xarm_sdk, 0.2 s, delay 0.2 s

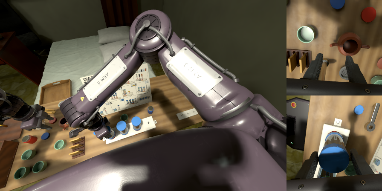R 310 131 925, 0 0 -100, 95 32 0, 63. L 447 422 930, 0 0 -100, 100 0 0, 44. Base. Camera 122 -18 1482, 51 -17 -84, -31 -95 0
right.set_servo_cartesian([310.0, 131.4, 925.0, -179.8, 0.1, 108.5])
right.set_gripper_position(483)
left.set_servo_cartesian([446.7, 421.7, 930.4, -179.9, 0.0, 90.1])
left.set_gripper_position(343)
base.move(0.0, 0.0, 0.0)

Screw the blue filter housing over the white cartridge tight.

right.set_servo_cartesian([310.0, 130.9, 924.8, -180.1, -0.2, 162.2])
left.set_servo_cartesian([446.6, 421.9, 930.6, -179.8, -0.1, 90.1])
base.move(-0.1, 0.0, 0.0)
